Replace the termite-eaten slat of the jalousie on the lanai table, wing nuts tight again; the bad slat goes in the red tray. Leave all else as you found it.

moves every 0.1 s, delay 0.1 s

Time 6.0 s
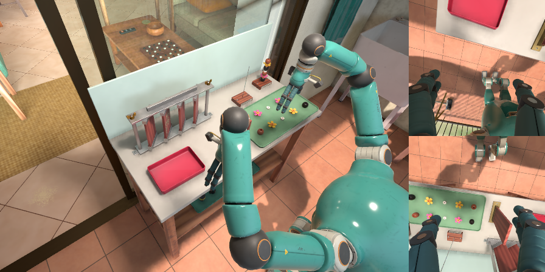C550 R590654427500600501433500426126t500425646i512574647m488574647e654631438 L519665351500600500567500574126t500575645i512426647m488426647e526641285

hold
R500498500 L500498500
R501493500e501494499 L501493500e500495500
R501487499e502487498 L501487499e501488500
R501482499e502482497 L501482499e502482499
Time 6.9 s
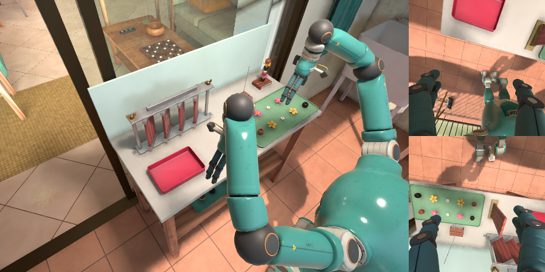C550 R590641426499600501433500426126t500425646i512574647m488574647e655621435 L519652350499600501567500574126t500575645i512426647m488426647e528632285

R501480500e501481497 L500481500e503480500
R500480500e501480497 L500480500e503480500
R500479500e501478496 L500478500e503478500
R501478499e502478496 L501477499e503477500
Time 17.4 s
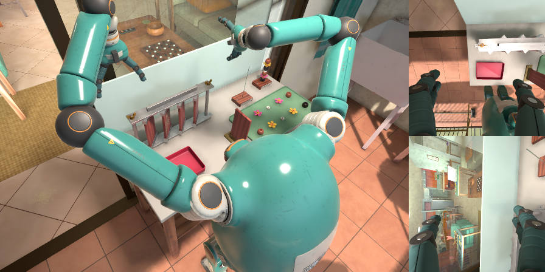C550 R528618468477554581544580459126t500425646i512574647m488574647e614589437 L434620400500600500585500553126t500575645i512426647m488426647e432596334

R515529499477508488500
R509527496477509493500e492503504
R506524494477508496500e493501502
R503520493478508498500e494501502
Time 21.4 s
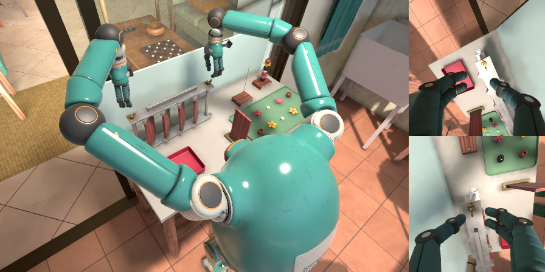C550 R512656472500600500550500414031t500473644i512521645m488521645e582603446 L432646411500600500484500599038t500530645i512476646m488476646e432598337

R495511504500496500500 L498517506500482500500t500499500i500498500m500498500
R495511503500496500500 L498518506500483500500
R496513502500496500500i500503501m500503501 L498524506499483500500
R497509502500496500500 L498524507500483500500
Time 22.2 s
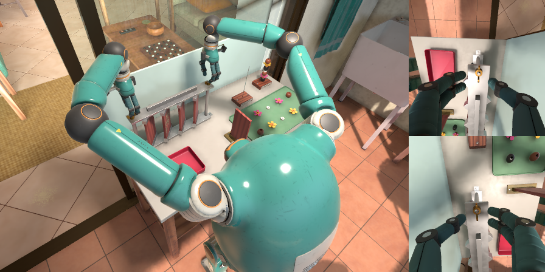C550 R509663474500600500559500420039t500472645i512527647m488527647e578607447 L431662416500600499441500581039t500529645i512473646m488473646e431603342

hold
hold
hold
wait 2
R516500486 L514501487
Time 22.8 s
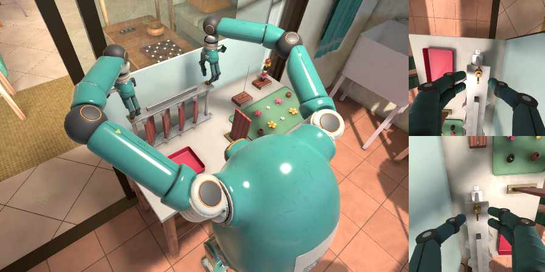C550 R508663474500600500559500420039t500472645i512527647m488527647e578607447 L431663416500600500441500580039t500529645i512473646m488473646e431603341

R530502474 L526505475
R525509479 L522512479
R512518492e514503504 L511519492
R503516509e504505503 L503516509
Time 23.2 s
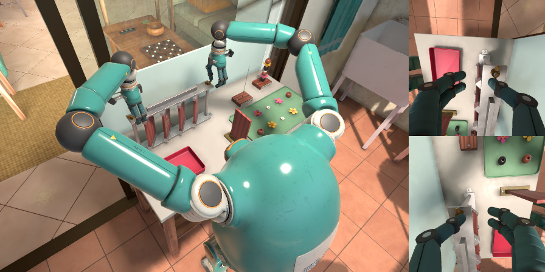C550 R517665467500600501559500420039t500472645i512527647m488527647e589606448 L438666409500600501441499580039t500529645i512473646m488473646e429602334

R500506520e498505502 L500506520
R493497521e488503499 L493497521500500500500
R483500515t500498501 L483499516
R475501503 L475501504
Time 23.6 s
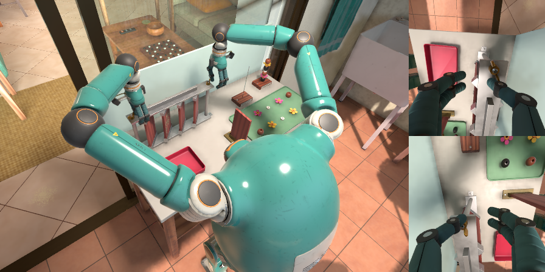C550 R517669473500600500559500420037t500473645i512527647m488527647e588608449 L438669415500600500441500580037t500527645i512473646m488473646e430604340

R475501492t500498501 L474501492
R483499481 L483500481t500503501
R495498475t500499500 L495499475
R509498476e514491500 L509499476
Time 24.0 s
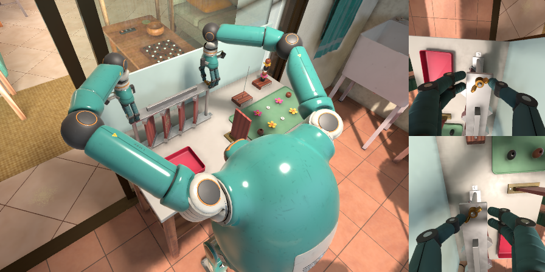C550 R507669469501600500559500420040t500470646i512527647m488527647e580608448 L428670412500600500441500580041t500531646i512473646m488473646e427606335

R519499483e523490501 L519499483t500498500
R524500496t500502500 L525500496
R524500508t500503500 L525499508t500496499
R518501519500500500500t500503499 L518500518t500496499e507496521
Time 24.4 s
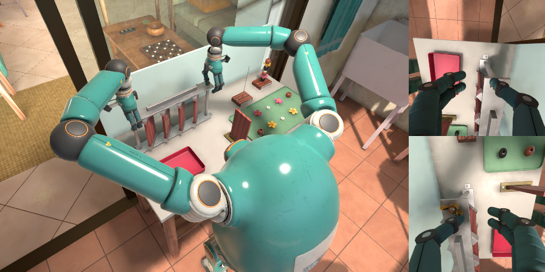C550 R514668464500600500560500420041t500469646i512527647m488527647e587606448 L434669406500600501440499580042t500532646i512473646m488473646e427604331

R508500525t500503499 L507499525t500497499e508498525
R493500524 L493500525500500500500e506502522
R481501518t500499500 L482501518
R475502505 L475501505
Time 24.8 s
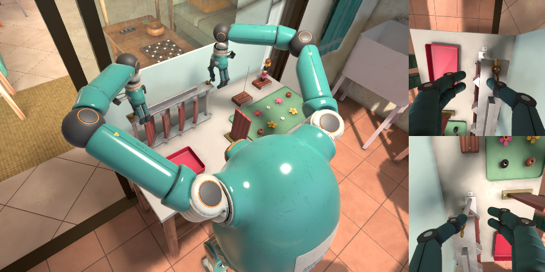C550 R518668472500600500560500420036t500474645i512527647m488527647e589607449 L439669415500600500440500580036t500525645i512473646m488473646e430604340

R475499493t500497501 L474499494t500503501
R482498482t500497501e486497495 L482500482
R492499475e498492496 L492500475t500503501
R506499476t500499500e511491499 L506500476
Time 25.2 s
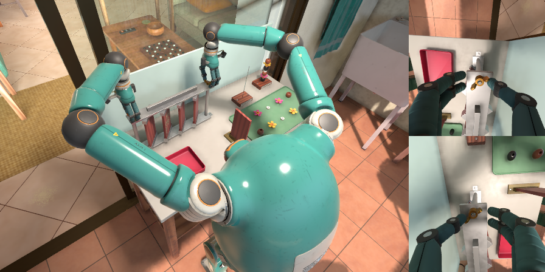C550 R508668470500600500560500420039t500471646i512527647m488527647e580608448 L429669412500600500440500580039t500529646i512473646m488473646e428605336

R518500482e521493502 L517500481
R524499494e525495503 L524499493
R526501506t500502500e523499504 L525500505t500498499
R519500517t500503500e516503504 L519500517t500497499
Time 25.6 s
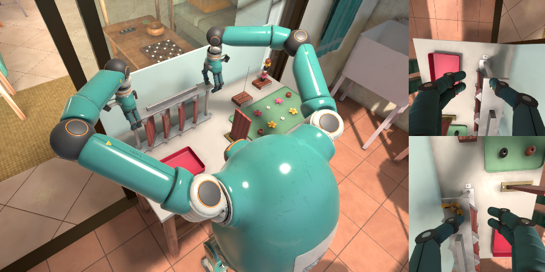C550 R515668464500600501560501420041t500469646i512527647m488527647e589605448 L435669406500600500440500580041t500531646i512473646m488473646e428603332

R509500524e503505503 L510500525t500497499
R495500525e489505501 L496499526
R483501520e478506499 L483500520
R476501507t500499500e473505497 L475501507
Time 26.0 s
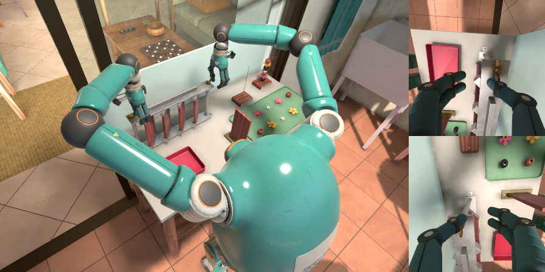C550 R517668473500600500559500420037t500473646i512527647m488527647e586608449 L438669415500600500440500580036t500526645i512473646m488473646e430605342

R474499495t500498500 L474499496t500503501
R481499483 L481500484
R491500476t500498500 L490501476t500503500
R504499476 L504500475t500501500
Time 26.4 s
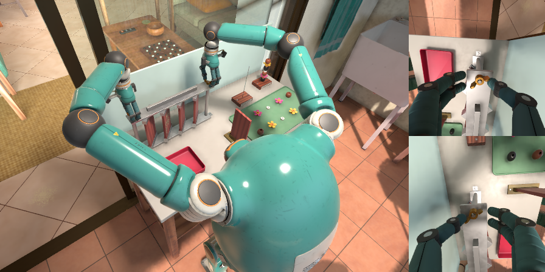C550 R508668472500600500559500420038t500472646i512527647m488527647e579608448 L429669414500600500440500580039t500528645i512473646m488473646e429606339

R515499480 L516499479
R523499491e523492502 L524499491
R525500503t500502499 L525499504t500497500
R520500516t500503499 L520500516
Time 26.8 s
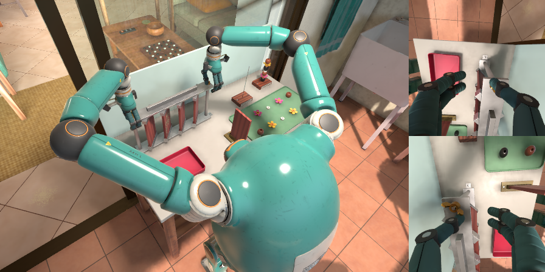C550 R513668463500600501560501420041t500469646i512527647m488527647e586606448 L434669406500600500440499580042t500532646i512473646m488473646e427604331

R511500525 L511499524t500497500e508497524
R498501526 L498500525e508498523
R486501520 L486500521e505503520
R477501509 L476501510
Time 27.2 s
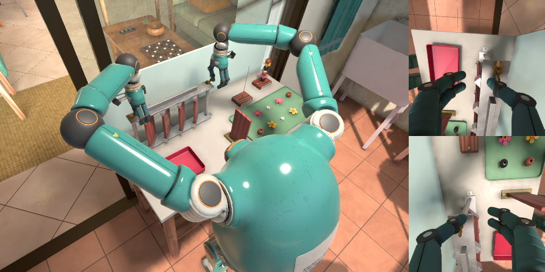C550 R517668473500600500559500420036t500474644i512527647m488527647e587608449 L438668415500600500440500580036t500526645i512473646m488473646e431604341

R473500497t500498501 L473500498
R479500485t500497501 L479501485t500503500
R488499477 L489500477
R502498475 L502499475t500502500
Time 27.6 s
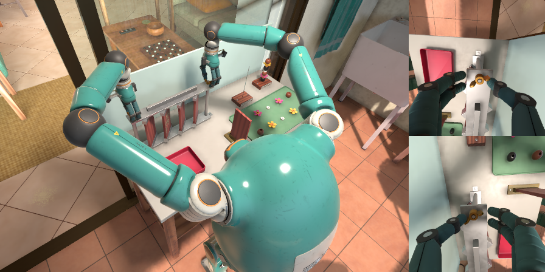C550 R508668471500600500559500420039t500471645i512527647m488527647e579608448 L429669413500600500440500580039t500529646i512473646m488473646e428605337

R514499478e518491501 L514499478
R523499490e524492502 L523500489
R525500502t500502500e524496503 L526500501t500497499
R521500514t500503500e518500503 L521499514
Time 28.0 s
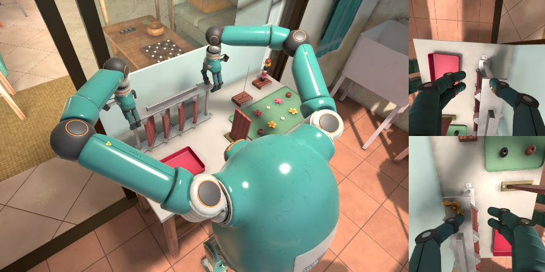C550 R514667464500600501560501420041t500469646i512527647m488527647e588605448 L435668406500600500440499580042t500531646i512473646m488473646e427604332

R513501523 L513500523t500496499
R500501526 L500500526t500498500
R488501522 L487501523
R478501511 L477501512t500502501
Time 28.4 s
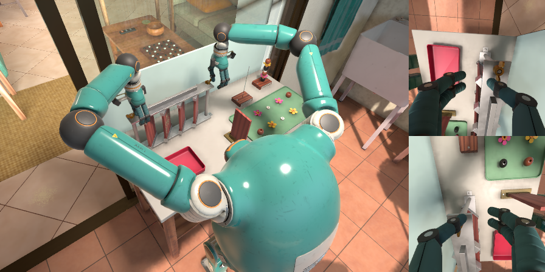C550 R518668472500600500560500420037t500473645i512527647m488527647e587608449 L439668414500600500440500580036t500525644i512473646m488473646e430605341

R473500499 L474500500t500503501
R478499487t500498500 L478500486t500504501
R487499478e492493495 L486500478
R500499475t500498500 L500500475e496494477
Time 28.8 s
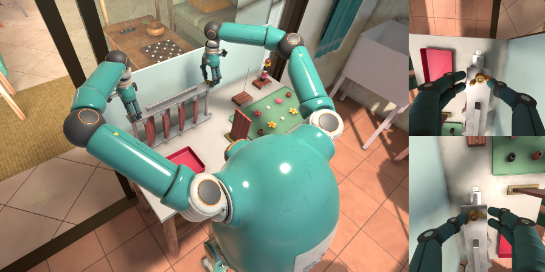C550 R509668472500600500559500420038t500472646i512527647m488527647e580609448 L430668415500600500440500580038t500528645i512473646m488473646e429606340

R512500477 L512500477
R521499488 L522499487
R525501500t500501500 L525500500t500499500
R521501513 L521500513t500499500
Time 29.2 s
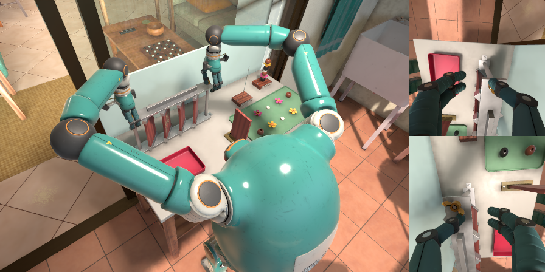C550 R512667463500600501560501420040t500470646i512527647m488527647e585605448 L433668406500600500440500580040t500530646i512473646m488473646e427604331

R513500521 L513501521
R501500524 L501501524
R489500522 L489500522
R480501513 L479500513
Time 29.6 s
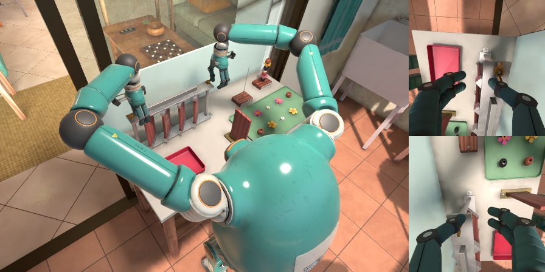C550 R518668472500600500560500420039t500471646i512527647m488527647e588608449 L439668414500600500440500580039t500529646i512473646m488473646e430604341

R475500502e473501495 L475500502
R480500489e482496494 L480500489
R488499481 L488500481
R495498485 L496498486
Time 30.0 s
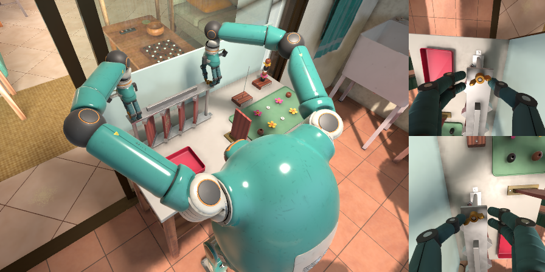C550 R509668472500600500560500420039t500471646i512527647m488527647e580607448 L429668414500600500440500580039t500529646i512473646m488473646e428606338

hold
L500501500
hold
R500500502t500505500i500496500m500496500 L500500502t500495500i500504500m500504500
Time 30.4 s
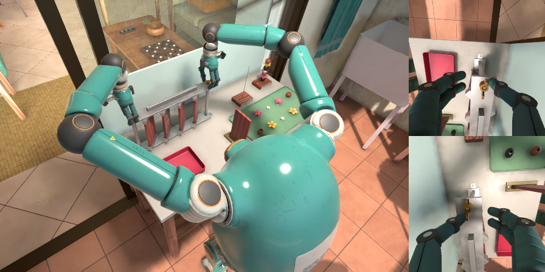C550 R508668469500600500559500420039t500471646i512527647m488527647e580607448 L429668411500600500440500580039t500529646i512473646m488473646e428606336

R501502511499500500500i500495500m500495500 L501501511i500505500m500505500
R502504519499500499500t500505500i500495500m500495500 L502503519499500499500t500494500
R502506516499500499500t500501500i500499500m500499500 L502505516t500496500i500505500m500505500
R500505506t500509497i500493498m500493498 L501505507t500491498i500506499m500506499
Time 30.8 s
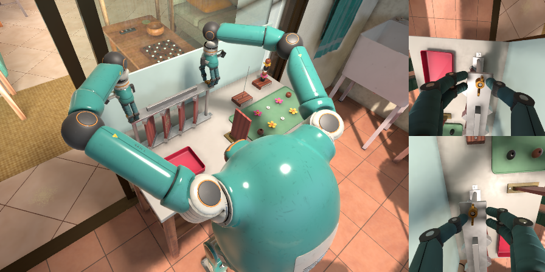C550 R509669474501600499559499420029t500476646i512523647m488523647e578610448 L430669416501600499440501580029t500524646i512477646m488477646e430607343

R500505500t500503500i500498500m500498500 L500506500t500498500i500502500m500502500
R500505498t500509497i500494498m500494498 L500506498t500492498i500505499m500505499
R500505500t500498501i500501501m500501501 L499505499t500503501i500499501m500499501
Rm500501501
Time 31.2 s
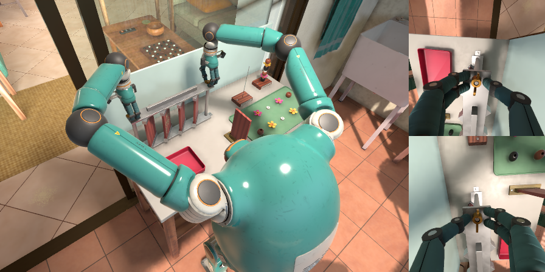C550 R509671474501600499560499420021t500481644i512519646m488519646e578611449 L430671417501600499440501580021t500518645i512481646m488481646e429608343

Rt500495502 L500501500
Rt500495502 Lt500505501
Lt500505501
Rt500495502i500502501m500502501 Li500498500
Lt500504501m500498500
Rt500495502
